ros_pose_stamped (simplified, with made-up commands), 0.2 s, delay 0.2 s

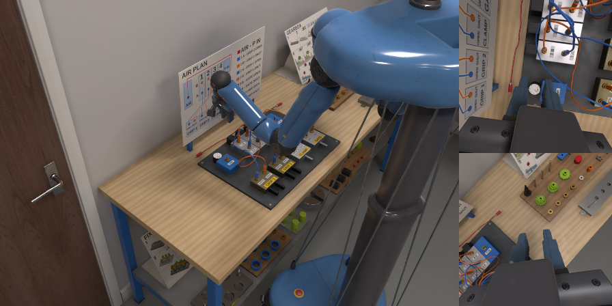R 571 -176 365, 56 -10 -82, -15 -99 2, 24. L 496 370 220, 24 -22 -95, -88 -46 -12, 24. Base. Camera -840 854 1279, 70 -26 -66, -33 -94 2
right_pose: {position: {x: 0.5713, y: -0.1760, z: 0.3655}, orientation: {x: 0.952, y: -0.067, z: 0.296, w: 0.033}}
right_gripper: {position: 0.0244}
left_pose: {position: {x: 0.4959, y: 0.3704, z: 0.2197}, orientation: {x: 0.840, y: -0.517, z: 0.161, w: 0.030}}
left_gripper: {position: 0.0244}
base: {forward: 0.0000, left: 0.0000, turn_left: 0.000}

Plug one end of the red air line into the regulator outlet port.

right_pose: {position: {x: 0.5716, y: -0.1758, z: 0.3653}, orientation: {x: 0.952, y: -0.067, z: 0.296, w: 0.033}}
left_pose: {position: {x: 0.5436, y: 0.4167, z: 0.1689}, orientation: {x: 0.793, y: -0.585, z: -0.099, w: -0.140}}
base: {forward: 0.0002, left: 0.0001, turn_left: 0.000}
